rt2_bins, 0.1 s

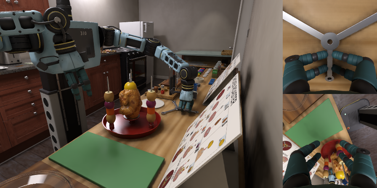R 376 -177 1018, 7 16 -98, -92 38 -1, 48, tips 18 -32 131, 19 32 132, -19 32 132, -19 -32 131. L 561 311 791, 1 0 -100, -14 99 0, 6, tips 19 11 107, 19 -11 108, -19 -11 108, -19 11 108. Base. Camera 856 -477 1197, -57 75 -34, 80 60 -2

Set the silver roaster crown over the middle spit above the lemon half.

0 128 128 128 128 128 128 145 128 128 128 128 128 128 128 128 128 128 128 128 128 128 132 128 128 128 255 128 128 128 128 128 128 128 128 128 128 128 128 128 128 128
